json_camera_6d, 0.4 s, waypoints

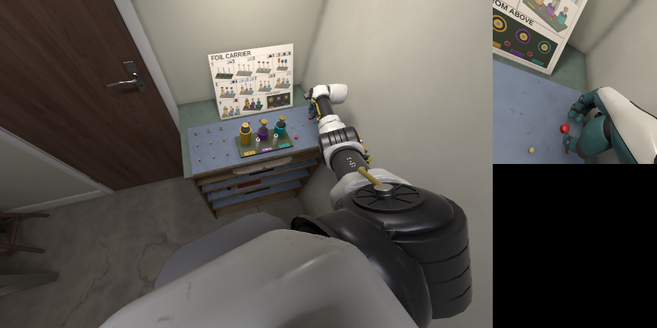R 345 -262 887, 0 52 85, 9 -85 52, 27, tips 15 26 124, 24 68 126, 6 68 126, -10 40 66, -22 39 60. Base. Camera 672, 0 -52 -86
{"arm": {"position": [0.345, -0.262, 0.887], "rotation": [-0.996, -0.079, 0.049, 0.093, -0.850, 0.518], "gripper": 0.027, "thumb": [0.015, 0.026, 0.124], "index": [0.024, 0.068, 0.126], "middle": [0.006, 0.068, 0.126], "ring": [-0.010, 0.040, 0.066], "little": [-0.022, 0.039, 0.060]}, "base": [0.000, 0.000, 0.000]}

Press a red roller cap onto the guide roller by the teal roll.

{"arm": {"position": [0.344, -0.254, 0.905], "rotation": [-0.996, -0.078, 0.049, 0.092, -0.850, 0.519], "gripper": 0.027, "thumb": [0.015, 0.026, 0.124], "index": [0.024, 0.069, 0.126], "middle": [0.006, 0.068, 0.126], "ring": [-0.010, 0.040, 0.066], "little": [-0.021, 0.039, 0.060]}, "base": [0.000, 0.000, 0.000]}
